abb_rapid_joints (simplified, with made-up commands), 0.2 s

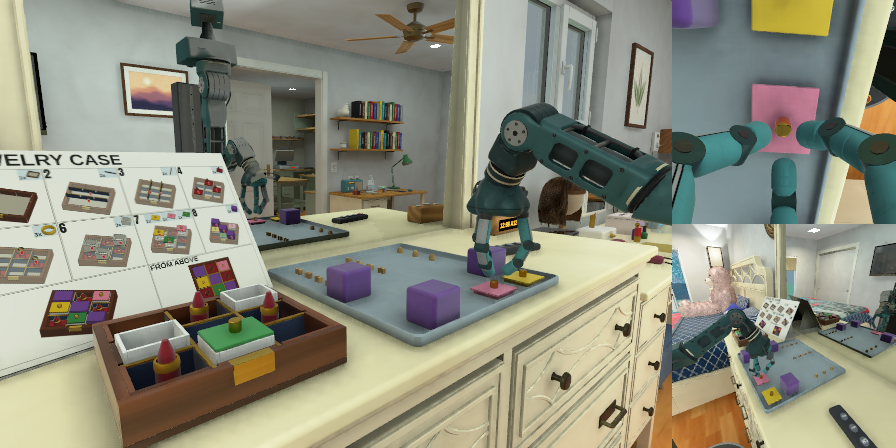R joints 0 -13 133 -16 -84 -158, 343 -27 56, -1 0 -100, -91 42 1, 22, tips 0 -19 152, 16 9 152, -17 10 152. Torso joints 845. Base. Camera -12 586 238, 79 -59 -15, -60 -80 -2
MoveAbsJ [-0.4,-13.0,133.0,-16.0,-83.6,-158.0], v10, fine, tool0;
g_MoveTo 21.8;
Set_thumb [0.0,-19.1,152.2];
Set_index [16.4,9.5,152.4];
Set_middle [-16.9,9.8,152.4];
Set_torso [844.8];
Set_base [0.0,0.0,0.0];

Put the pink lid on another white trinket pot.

MoveAbsJ [-0.7,-13.3,132.5,-16.5,-82.9,-157.5], v20, fine, tool0;
Set_thumb [0.0,-18.6,152.2];
Set_index [16.4,9.7,152.4];
Set_middle [-17.0,9.9,152.4];
Set_base [0.1,0.0,0.0];
